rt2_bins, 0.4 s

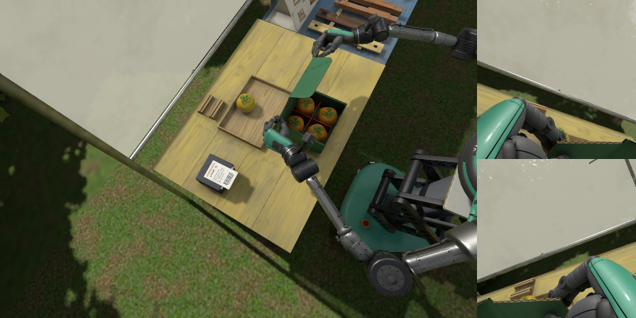R 676 -154 1023, 31 84 -44, 95 -31 8, 0, tips 15 38 124, 24 51 125, 7 53 125, -10 40 64, -21 39 57. L 677 156 1023, 29 -85 -44, -95 -29 -8, 0, tips 15 -37 124, 24 -51 125, 6 -53 125, -10 -40 65, -21 -40 58. Base. Camera 520 545 1809, 25 -24 -94, -86 -50 -10

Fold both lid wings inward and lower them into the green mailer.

0 110 130 124 126 125 108 255 128 128 128 128 128 128 127 127 128 128 128 125 129 129 127 109 126 123 131 126 146 255 128 125 127 128 129 128 128 130 127 128 128 126 129 127 126 128 128 128
